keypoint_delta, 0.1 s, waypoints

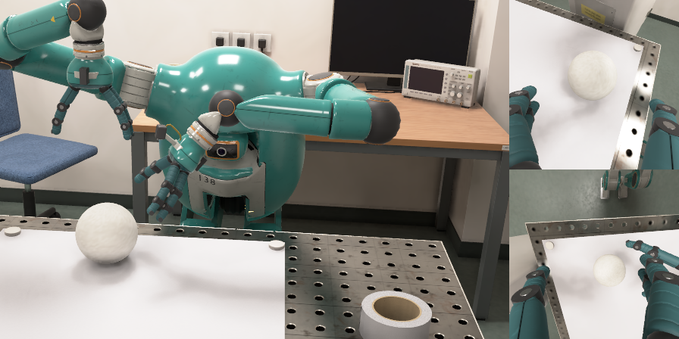R -313 410 1329, 0 100 -1, 100 0 -7, 126, tips 0 -75 146, 12 74 147, -12 74 147. L -194 519 1251, -65 73 -21, -33 -3 94, 126, tips 0 87 138, 12 -86 139, -12 -86 139. Camera 649, 1 34 94, 100 -4 0

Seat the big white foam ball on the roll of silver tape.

R500501499499499502499500502 L493511499499496504489492500t500500500i500499500m500499500
